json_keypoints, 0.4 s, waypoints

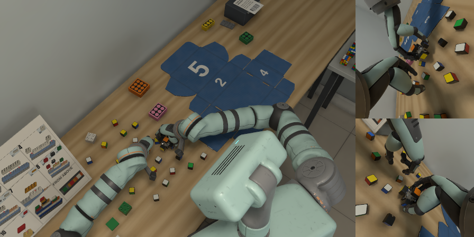R 513 -20 58, 0 1 -100, 92 39 0, 41, tips 13 12 105, 23 74 105, 5 58 104. L 520 70 60, 25 9 -96, -58 81 -8, 18, tips 12 -18 104, 13 -61 105, 5 -36 62. Base. Camera -49 246 1185, 47 -26 -84, -49 -87 -1
{"right": {"points": [513.8, -21.0, 178.4, 485.5, -32.1, 58.4, 541.3, -8.2, 58.4], "thumb": [12.8, 12.3, 104.5], "index": [22.5, 73.7, 105.3], "middle": [5.0, 57.5, 103.7]}, "left": {"points": [489.4, 59.0, 175.4, 509.0, 85.3, 58.5, 531.0, 54.9, 61.3], "thumb": [12.5, -18.0, 104.1], "index": [12.5, -60.5, 105.0], "middle": [5.3, -36.1, 61.7]}, "base": [0.0, 0.0, 0.000]}

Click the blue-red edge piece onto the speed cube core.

{"right": {"points": [572.5, -63.7, 166.2, 541.9, -74.6, 46.6, 592.9, -40.8, 46.2], "thumb": [13.1, 11.4, 104.5], "index": [21.6, 75.0, 105.3], "middle": [5.1, 59.2, 104.1]}, "left": {"points": [516.9, 74.3, 178.6, 536.4, 100.8, 61.6, 558.5, 70.1, 64.6], "thumb": [12.7, -18.5, 104.2], "index": [12.4, -59.9, 105.0], "middle": [5.2, -36.4, 61.6]}, "base": [0.0, -0.1, 0.000]}
